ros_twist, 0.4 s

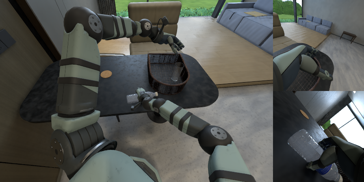R 457 312 37, 18 28 -94, 58 74 33, 58, tips 13 0 104, 18 70 105, 3 71 105, -10 71 102. L 632 194 354, 0 -86 -51, -99 -7 11, 81, tips 13 8 104, 17 -87 105, 3 -87 105, -11 -87 103. Camera 114 51 629, 49 40 -78, 63 -78 0

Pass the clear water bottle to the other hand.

right_twist: {linear: {x: 0.000, y: 0.000, z: 0.000}, angular: {x: 0.00, y: 0.00, z: 0.00}}
right_gripper: {position: 0.040}
right_thumb: {thumb_x: 0.002, thumb_y: 0.053, thumb_z: -0.002}
right_index: {index_x: 0.000, index_y: -0.020, index_z: -0.002}
right_middle: {middle_x: 0.000, middle_y: -0.010, middle_z: -0.001}
right_ring: {ring_x: 0.000, ring_y: -0.007, ring_z: 0.000}
left_twist: {linear: {x: 0.000, y: 0.000, z: 0.000}, angular: {x: 0.00, y: 0.00, z: 0.00}}
left_gripper: {position: 0.081}
left_thumb: {thumb_x: 0.000, thumb_y: 0.000, thumb_z: 0.000}
left_index: {index_x: 0.000, index_y: 0.000, index_z: 0.000}
left_middle: {middle_x: 0.000, middle_y: 0.000, middle_z: 0.000}
left_ring: {ring_x: 0.000, ring_y: 0.000, ring_z: 0.000}
